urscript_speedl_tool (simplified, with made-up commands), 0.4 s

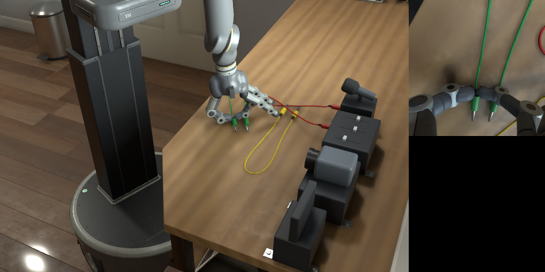R 55 852 1174, 12 99 2, 98 -12 15, 5, tips 0 -16 157, 30 125 157, 0 12 160, -30 124 157. Base. Camera 856, -2 61 79, 100 4 0

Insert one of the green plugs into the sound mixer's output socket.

speedl(in_tool([0.000, 0.000, 0.000, 0.00, 0.00, 0.00]), a=5)
rq_move(255)
set_thumb([0.000, 0.015, -0.008])
set_index([0.000, -0.028, 0.022])
set_middle([0.000, -0.025, -0.012])
set_ring([0.000, -0.026, 0.021])
set_base([0.000, 0.000, 0.000])
